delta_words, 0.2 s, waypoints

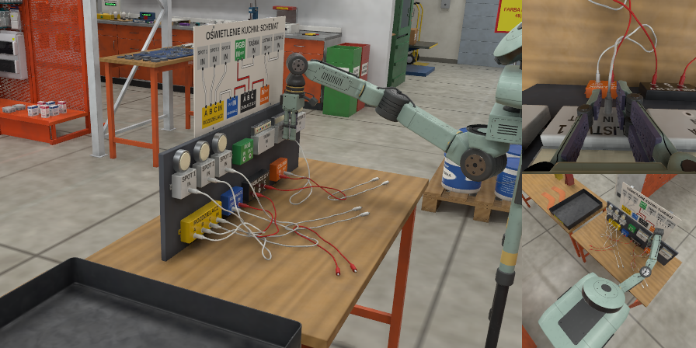R 124 523 1975, -3 100 1, -40 0 -92, 22. Base. Camera 729, 1 32 95, 100 -3 0

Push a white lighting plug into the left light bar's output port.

R right 33 up 16 near 4 cw 5
